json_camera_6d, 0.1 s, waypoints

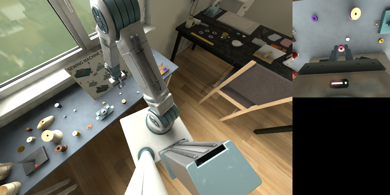R -202 -89 777, -1 42 91, -74 60 -29, 19. Base. Camera 764, 0 -43 -90
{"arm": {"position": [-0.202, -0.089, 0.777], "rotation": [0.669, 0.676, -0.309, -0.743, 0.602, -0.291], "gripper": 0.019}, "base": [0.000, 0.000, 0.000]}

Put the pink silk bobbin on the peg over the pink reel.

{"arm": {"position": [-0.120, -0.147, 0.794], "rotation": [0.667, 0.677, -0.310, -0.745, 0.603, -0.287], "gripper": 0.009}, "base": [0.000, 0.000, 0.001]}
